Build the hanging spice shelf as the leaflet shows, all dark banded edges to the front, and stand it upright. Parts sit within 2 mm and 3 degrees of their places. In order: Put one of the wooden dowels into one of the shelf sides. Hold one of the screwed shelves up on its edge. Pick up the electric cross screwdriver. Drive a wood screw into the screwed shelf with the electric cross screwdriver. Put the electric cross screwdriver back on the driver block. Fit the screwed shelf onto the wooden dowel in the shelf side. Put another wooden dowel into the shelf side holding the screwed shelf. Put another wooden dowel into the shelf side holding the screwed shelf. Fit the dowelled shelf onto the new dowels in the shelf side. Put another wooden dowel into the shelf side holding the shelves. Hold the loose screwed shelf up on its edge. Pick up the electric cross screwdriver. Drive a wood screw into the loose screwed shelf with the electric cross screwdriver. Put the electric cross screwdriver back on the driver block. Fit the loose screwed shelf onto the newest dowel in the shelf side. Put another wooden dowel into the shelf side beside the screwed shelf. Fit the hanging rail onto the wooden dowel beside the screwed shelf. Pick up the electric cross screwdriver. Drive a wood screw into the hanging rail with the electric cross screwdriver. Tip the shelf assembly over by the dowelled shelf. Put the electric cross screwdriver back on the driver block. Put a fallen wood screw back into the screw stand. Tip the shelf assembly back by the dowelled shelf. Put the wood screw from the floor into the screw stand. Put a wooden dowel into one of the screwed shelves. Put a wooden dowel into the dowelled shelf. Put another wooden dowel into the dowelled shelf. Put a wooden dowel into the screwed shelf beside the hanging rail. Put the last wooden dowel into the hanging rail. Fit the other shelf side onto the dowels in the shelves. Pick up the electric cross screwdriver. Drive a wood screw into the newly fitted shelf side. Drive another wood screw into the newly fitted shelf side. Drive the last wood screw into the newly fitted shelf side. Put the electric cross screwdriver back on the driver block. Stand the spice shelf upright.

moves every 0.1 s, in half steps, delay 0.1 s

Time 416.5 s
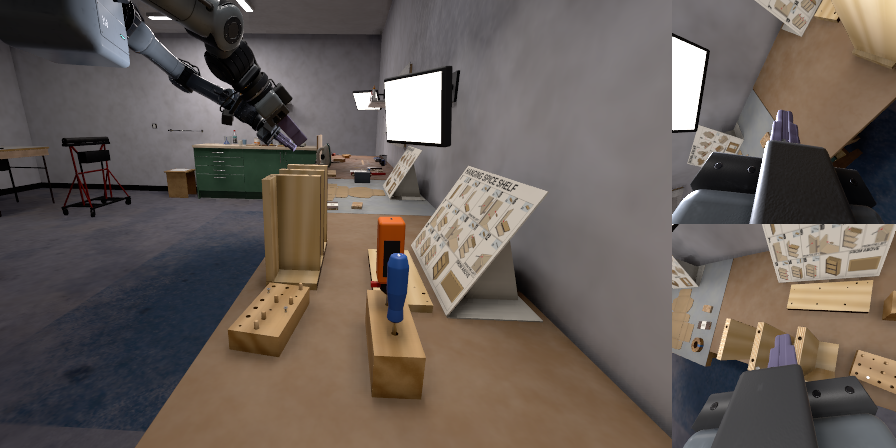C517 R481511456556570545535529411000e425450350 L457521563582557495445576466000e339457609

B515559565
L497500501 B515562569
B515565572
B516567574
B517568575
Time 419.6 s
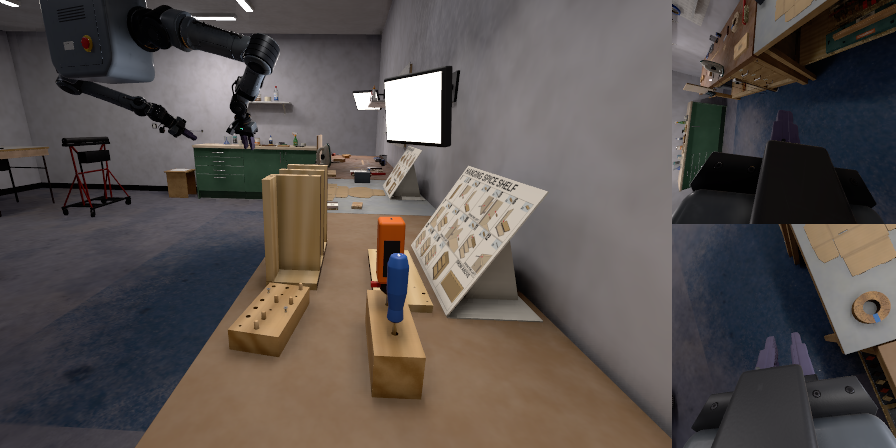C517 R398531633500586551598511482022e438449535 L305521710559558556487576436000e191457656

R495570425473476487500
R494568429474476490500
R496568428474476490500
R499568427473478487500
R497568426473478487500
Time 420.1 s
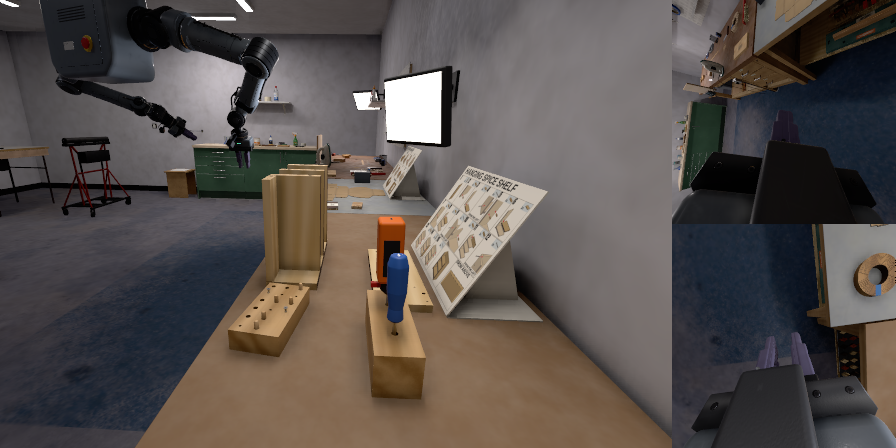C517 R397550613500596529600499504022e437454536 L305521710559558556487576436000e191457656

R495566425475476488500
R499566427475476488500
R499566427472476489500e490534517
R499566427472476489500e488534521
R499566427475476488500
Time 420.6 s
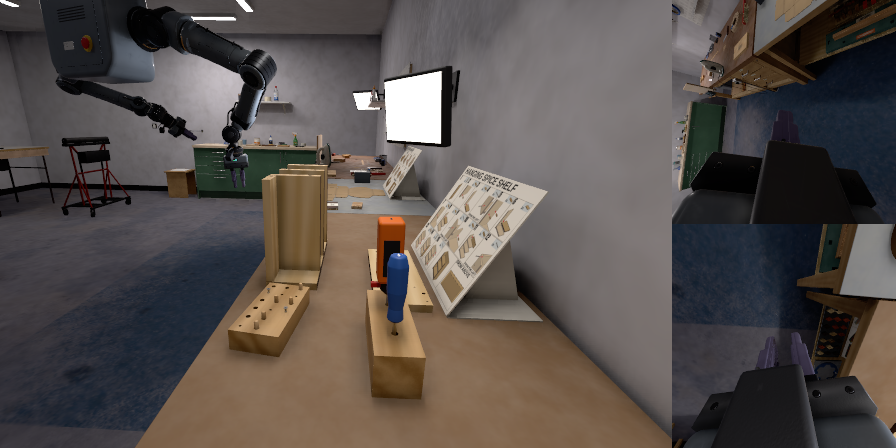C517 R396569592507600504596492528022e434462539 L305521710559558556487576436000e191457656

R499564427475478488500
R499564427473478487500
R499564427475476488500
R499564427475476488500
R501564428473476487500
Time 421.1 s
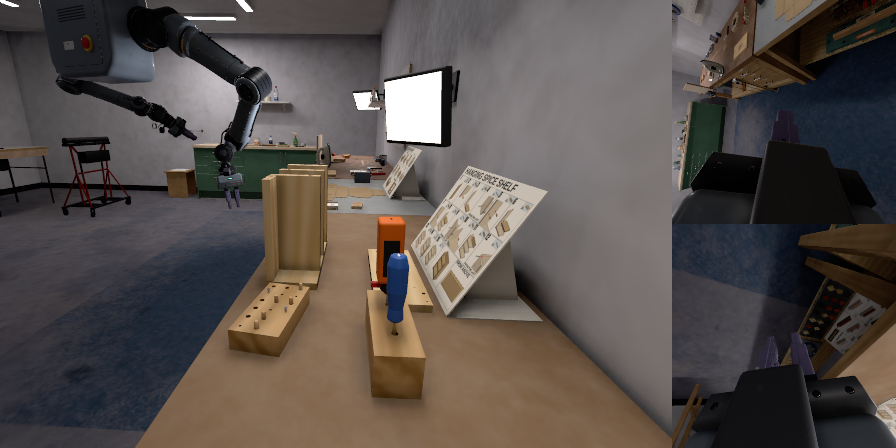C517 R396587572519597483586492551022e427475543 L305521710559558556487576436000e191457656

R500562429475476488500
R500562429475476488500
R501562428475478488500e455552525
R499556436476478489500
R500534462486486493500
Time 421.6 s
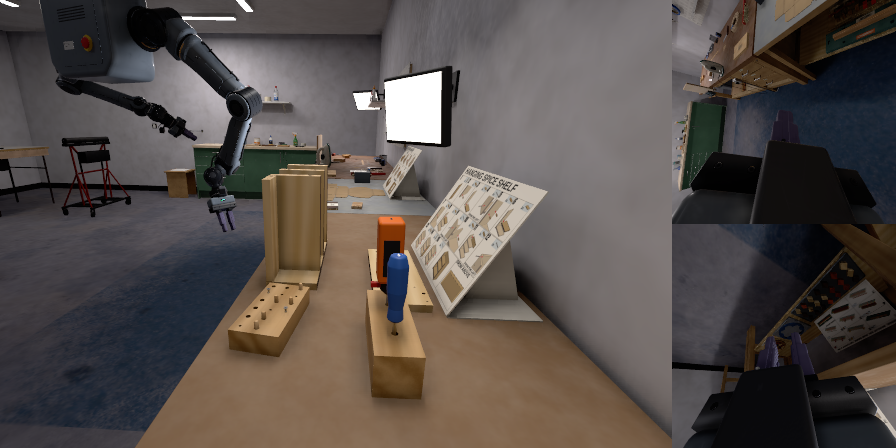C517 R396605552536587466571498570022e416489549 L305521710559558556487576436000e191457656

R500510487
hold
hold
hold
hold
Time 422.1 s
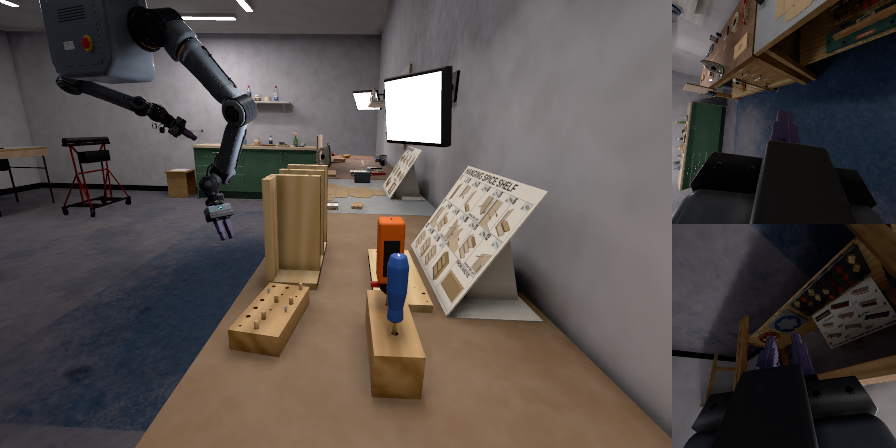C517 R396607549539585464568500573022e414490549 L305521710559558556487576436000e191457656

hold
R500502500 L500502500
R500508500e499508502 L500508500e500508500
R500514500e499516502 L500514500e500516500
R500520500e500524500 L500522500e500522500
R500528500e500530500 L500528500e500528500
